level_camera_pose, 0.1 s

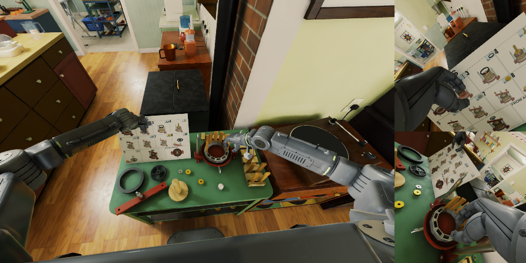R 161 597 368, -3 100 3, -74 -4 68, 24, tips 12 21 105, 20 58 106, 6 57 105, -8 33 55, -18 33 50. L -263 561 459, 5 100 2, 16 1 -99, 20, tips 12 -23 105, 20 -55 106, 5 -56 105, -8 -33 56, -18 -33 50. Base. Head -6 52. Camera 788, 0 78 62, 100 0 0
R540649342497600503426496568024t500500500i500500500m500500500r500500500l500500500 L434640365505600502516501401020t500500500i500500500m500500500r500500500l500500500 B500500500 E500500

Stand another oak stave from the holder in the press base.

R548650340499600503442496581024t500500501r500500499l500500499 Li500501500
